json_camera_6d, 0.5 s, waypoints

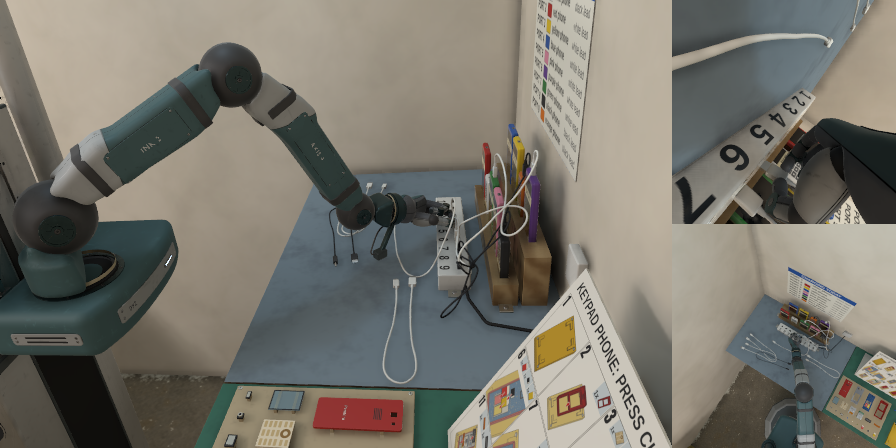R 258 -11 1137, 97 20 -12, 19 -35 92, 3, tips 18 33 107, 18 59 109, 6 45 63. Base. Camera 606, -11 -88 -46
{"arm": {"position": [0.258, -0.011, 1.137], "rotation": [-0.138, 0.916, 0.377, 0.185, -0.350, 0.918], "gripper": 0.003, "thumb": [0.018, 0.033, 0.107], "index": [0.018, 0.059, 0.109], "middle": [0.006, 0.045, 0.063]}, "base": [0.000, 0.000, 0.000]}

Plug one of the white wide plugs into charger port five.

{"arm": {"position": [0.256, -0.011, 1.135], "rotation": [-0.141, 0.916, 0.375, 0.185, -0.348, 0.919], "gripper": 0.000, "thumb": [0.020, 0.052, 0.096], "index": [0.022, 0.040, 0.096], "middle": [0.006, 0.045, 0.063]}, "base": [0.000, 0.000, 0.000]}
